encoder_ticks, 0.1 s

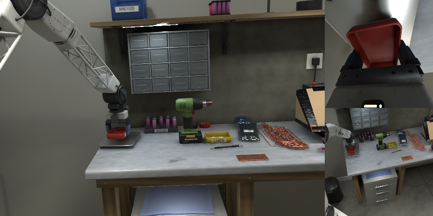R joints -21 11 25 97 0 47 -14, 762 287 57, 0 0 -100, 57 -82 0, 85. Camera -94 -948 504, 67 71 -22, 72 -69 -5
1808,2178,2333,3150,2047,2578,1892,85

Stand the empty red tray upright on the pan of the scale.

1808,2182,2336,3150,2047,2570,1892,81
